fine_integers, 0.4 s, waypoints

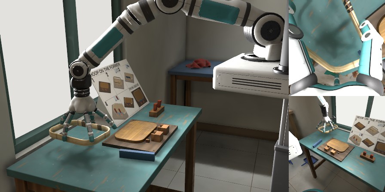R 625 358 102, 0 1 -100, -100 -4 0, 158, tips 0 -118 127, 83 -25 147, 69 95 129, -69 95 129, -83 -25 147. Camera -183 1170 582, 52 -80 -29, -84 -54 -1
62518,35814,10195,-22610,21722,29,15810,0,-11850,12686,8305,-2467,14707,6894,9474,12937,-6895,9474,12937,-8302,-2457,14710

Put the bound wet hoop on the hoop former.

59650,26643,12251,-15235,27474,42,15810,0,-11827,12677,6718,-2354,15105,6891,9476,12957,-6891,9476,12957,-6710,-2347,15110
